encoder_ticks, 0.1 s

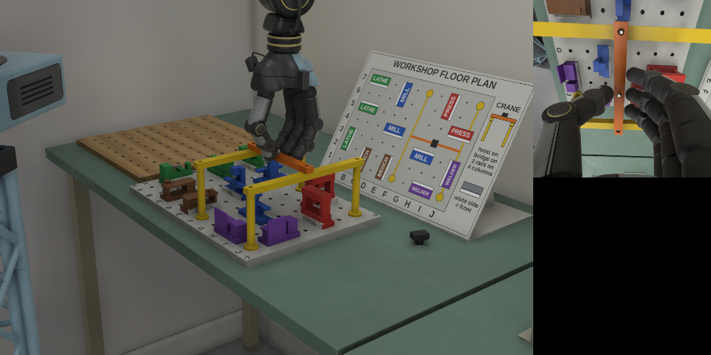R joints 54 34 2 123 0 24 -14, 385 -419 137, 0 3 -100, 78 -62 -1, 16, tips 0 -25 177, 30 14 179, 0 15 178, -30 15 178. Torso joints 610. Camera -813 -743 539, 90 26 -35, 28 -96 0
2663,2440,2067,3446,2048,2318,1885,16,0,-25,177,30,14,179,0,15,178,-30,15,178,610

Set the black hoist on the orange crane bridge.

2663,2440,2067,3446,2048,2318,1885,26,0,-28,176,30,22,178,0,21,178,-30,22,178,610
